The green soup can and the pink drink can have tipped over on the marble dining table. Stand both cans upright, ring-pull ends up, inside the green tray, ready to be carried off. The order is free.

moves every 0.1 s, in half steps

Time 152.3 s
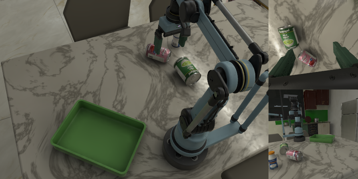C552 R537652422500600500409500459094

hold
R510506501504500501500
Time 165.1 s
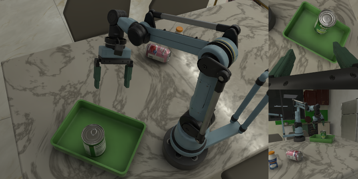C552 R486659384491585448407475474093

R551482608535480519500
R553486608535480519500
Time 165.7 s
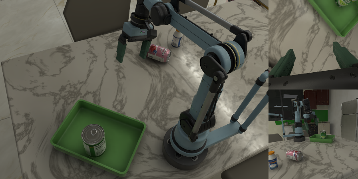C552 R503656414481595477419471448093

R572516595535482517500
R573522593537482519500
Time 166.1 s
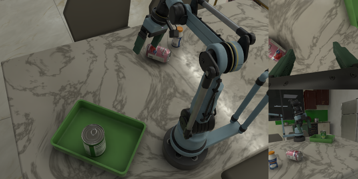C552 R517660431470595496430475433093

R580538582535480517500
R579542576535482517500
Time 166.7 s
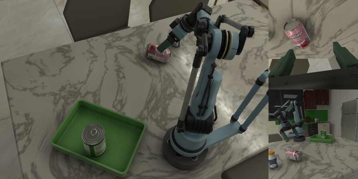C552 R540673452451585520448490415093

R561550546528486514500
R543548534524488513500
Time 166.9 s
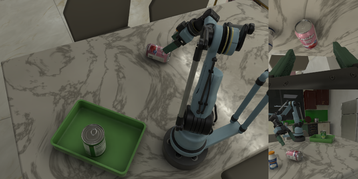C552 R545678456446580525453495412093

R523544521517492508500
R512536511511494505500
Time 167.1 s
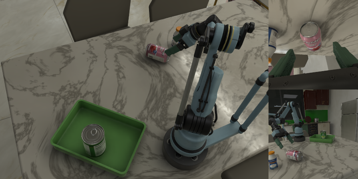C552 R547682458443577527455499410093

R505522503
hold
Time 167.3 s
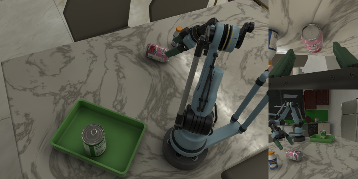C552 R548684458442576528456500410093

hold
hold
R489514506
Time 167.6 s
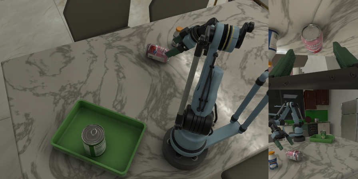C552 R548684458442577528456500410093

R476528513
R461546522
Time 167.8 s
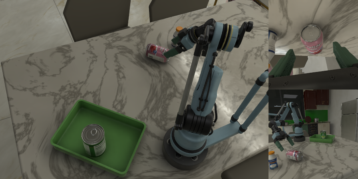C552 R545687459442577528456499410093

R451554525
R451556525
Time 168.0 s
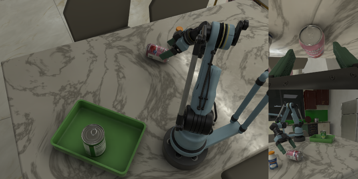C552 R541692462442577528456499410093

R455550522
R464542517
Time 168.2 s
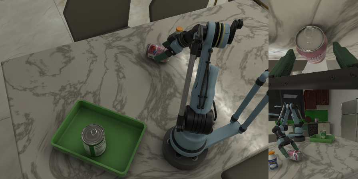C552 R536697464442577528456499410093

R472532514
R483522508
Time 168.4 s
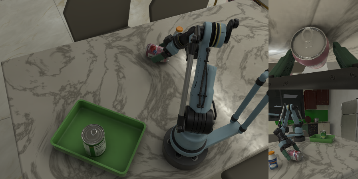C552 R533701465442577528456499410093

R489514506
hold
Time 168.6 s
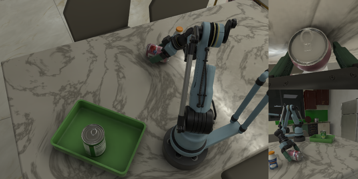C552 R532702466442577528456499410093

hold
hold
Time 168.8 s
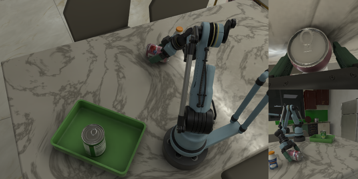C552 R532702466442577528456499410093

R500500500502502500460
R500500500500502500460
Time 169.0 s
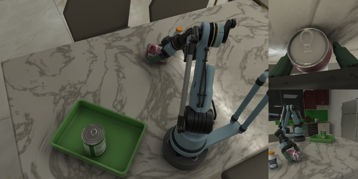C552 R532702466442577529455500410093

R500500500500500500460
hold
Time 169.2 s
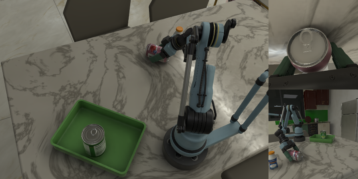C552 R532702466442577528456500410072

R500500500500500500460
R500500500500500500490
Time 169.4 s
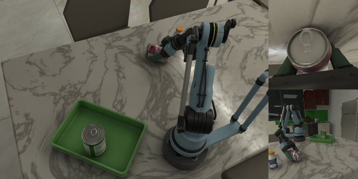C552 R532702466442577528456500410069

R500490500500500500490
R500470500498502498490
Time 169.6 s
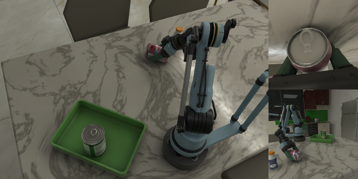C552 R532701466442577528456500410069

R502446500494506497500
R502424500487510494500
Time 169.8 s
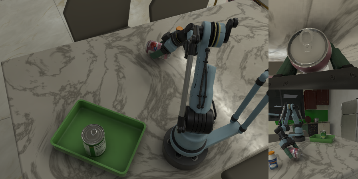C552 R532696466444578527453498412069

R504420497483512494500
R502432498483510494500
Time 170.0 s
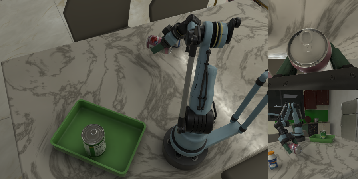C552 R532688466447581525450494414069

R502456498489508495500
R500478500
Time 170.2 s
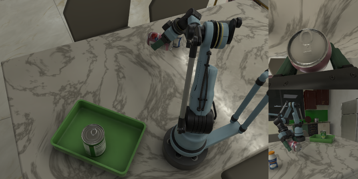C552 R532684466449583523448492415069

R500492500
hold
hold
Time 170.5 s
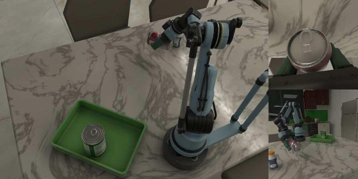C552 R532684466449583523447492415069

hold
R502482500496502499500
R499464496491506495500
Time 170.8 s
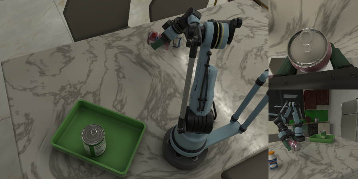C552 R532683466450583523447491416069

R488446487483512492500
R471440478479516491500
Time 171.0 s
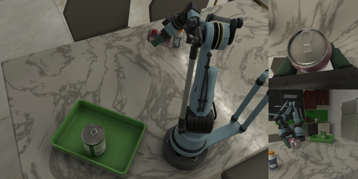C552 R532678465453586520444489418069

R448448461472520490500
R430464449470520488500
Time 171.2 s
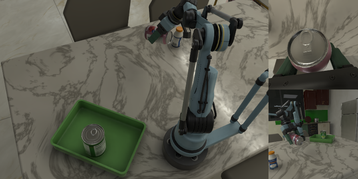C552 R527673462457589516438484423069

R419476438470520488500
R416480435470520486500
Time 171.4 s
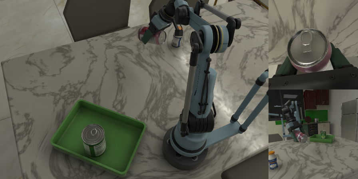C552 R520670456462592509432479430069

R420486432470522486500
R422488430468522488500
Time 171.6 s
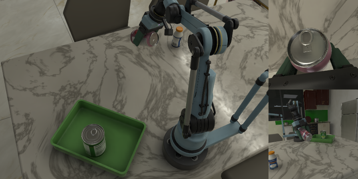C552 R512669449467595502426476437069

R425490425468522488500
R427492421468522488500
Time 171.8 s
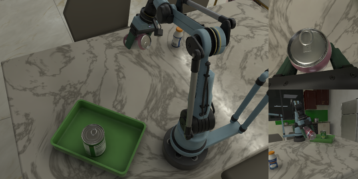C552 R504668442471596495421473445069

R430494415468522486500
R433496412468522488500
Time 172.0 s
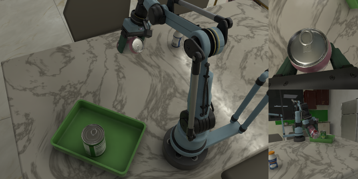C552 R497668434475596487415472455069

R439498407468522488500
R443500405468522488500
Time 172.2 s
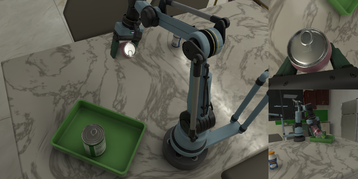C552 R491668425478595478411471464069

R448502404468522486500
R450504402466522487500
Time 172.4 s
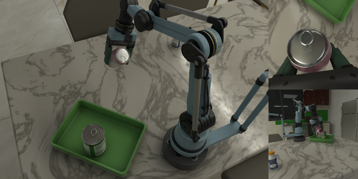C552 R486668415481593470407472474069

R454506399468522488500
R456506397468522488500
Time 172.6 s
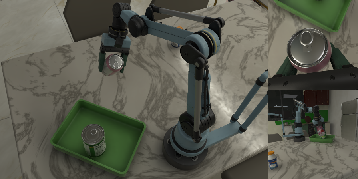C552 R482669406482591461405475484069

R458508397468522488500
R460510399466522489500
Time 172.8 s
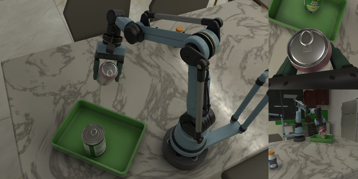C552 R477670395483587454403478493069

R462514398468522488500
R464520400468522486500
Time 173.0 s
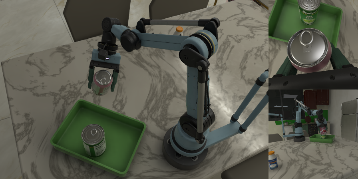C552 R474671385483582446402482503069

R467530404468522486500
R470542411468522488500
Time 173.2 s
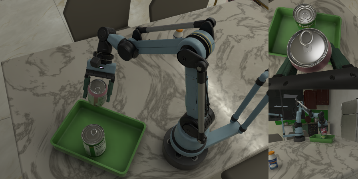C552 R471674376483577439401488512069

R477556435470520490500
R487564461475518491500
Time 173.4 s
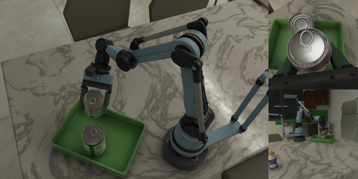C552 R468679368482571432402493519069

R494564485479514493500
R497556496485510494500
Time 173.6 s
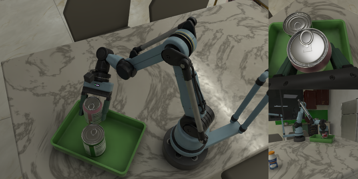C552 R467686366480567428403497525069

R498540500
R498526500498502498500
